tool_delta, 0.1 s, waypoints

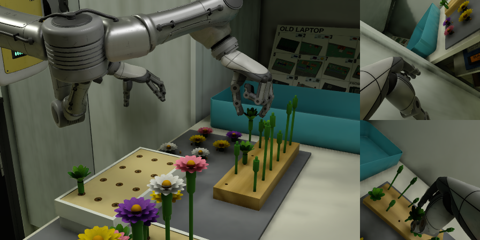R 168 303 903, 1 100 0, 93 -1 -37, 21, tips 14 24 134, 17 75 135, 7 47 72, -11 45 64. L -123 388 1270, 18 92 34, -98 21 -4, 104, tips 9 10 133, 25 -112 135, 6 -113 135, -11 -113 131. Base. Camera 459, 0 34 94, 100 1 0

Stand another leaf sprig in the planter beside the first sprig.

R437447455501500500486t499505499i501495499m500500500r500500500 L501500499500500501500 B500500500
